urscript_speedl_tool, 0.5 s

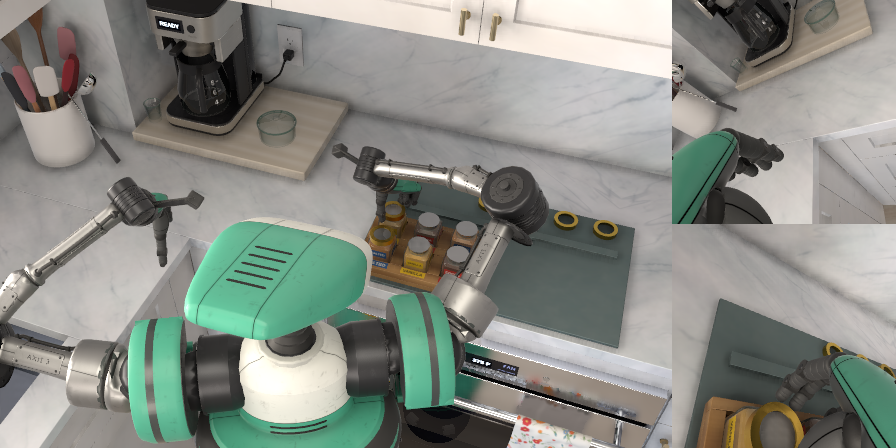R 109 1164 1227, -1 100 -1, 70 1 72, 59, tips 16 10 124, 23 84 125, 6 84 125, -10 43 58, -22 41 52. L -349 1037 1019, 0 100 0, 11 0 -99, 96, tips 15 12 123, 21 -106 124, 4 -106 125, -13 -107 122, -28 -104 102. Base. Camera 1258, -1 70 71, 100 2 0

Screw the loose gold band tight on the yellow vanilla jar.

speedl(in_tool([0.003, -0.003, -0.001, 0.00, 0.00, -1.69]), a=5) # right
rq_move(93) # right
set_thumb([-0.002, -0.001, 0.000]) # right
set_index([0.000, 0.000, 0.000]) # right
set_middle([0.000, 0.000, 0.000]) # right
set_ring([0.001, -0.004, 0.011]) # right
set_little([0.000, -0.001, 0.011]) # right
speedl(in_tool([0.000, 0.000, 0.000, 0.00, 0.00, 0.00]), a=5) # left
rq_move(0) # left
set_thumb([0.000, 0.000, 0.000]) # left
set_index([0.000, 0.000, 0.000]) # left
set_middle([0.000, 0.000, 0.000]) # left
set_ring([0.000, 0.000, 0.000]) # left
set_little([0.000, 0.000, 0.000]) # left
set_base([0.000, 0.000, 0.000])
